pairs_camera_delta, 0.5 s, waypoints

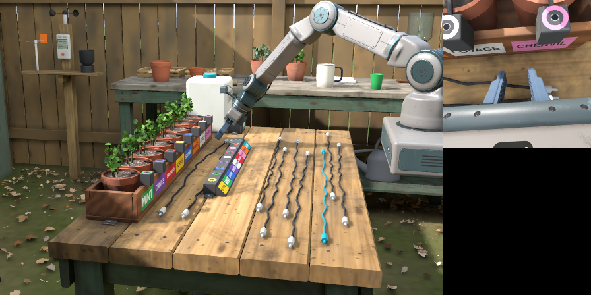R -7 -48 1951, -57 76 31, 17 -25 95, 34. Base. Camera 487, 1 -97 -25

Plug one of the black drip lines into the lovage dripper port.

position x=+4 y=-18 z=-4 rotation rx=+1.3 ry=-28.5 rz=-17.9 | base forward=+0 left=+0 turn_left=+0.0
